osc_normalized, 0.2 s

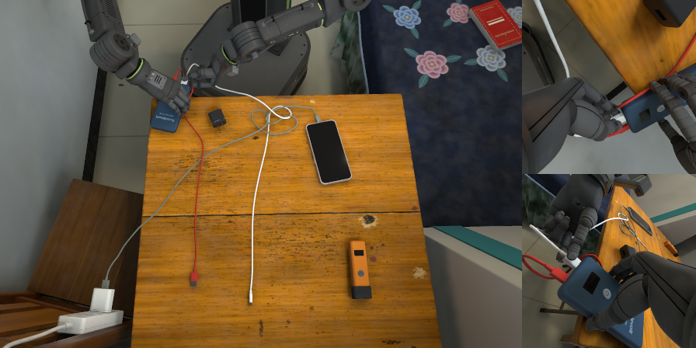R 486 97 668, 5 3 -100, -28 96 2, 63, tips 13 0 105, 16 76 106, 2 75 105, -11 76 102, -23 70 92. L 413 89 661, 62 -78 -7, 0 -9 100, 1, tips 15 -31 104, 21 -45 106, 6 -43 105, -8 -35 48, -18 -35 44. Base. Camera 810 559 1551, -29 -17 -94, -51 86 0

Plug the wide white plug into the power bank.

[0.000, 0.000, 0.000, 0.000, 0.000, 0.000, -0.19, 0.000, 0.000, 0.000, 0.000, 0.000, 0.000, 0.000, 0.000, 0.000, 0.000, 0.000, 0.000, 0.000, 0.000, 0.000, 0.000, 0.000, 0.000, 0.000, 0.000, 0.000, 0.62, -0.018, 0.175, 0.062, 0.023, -0.129, 0.025, 0.004, -0.123, 0.033, 0.001, 0.007, 0.030, -0.006, 0.002, 0.007, 0.000, 0.000, 0.000]
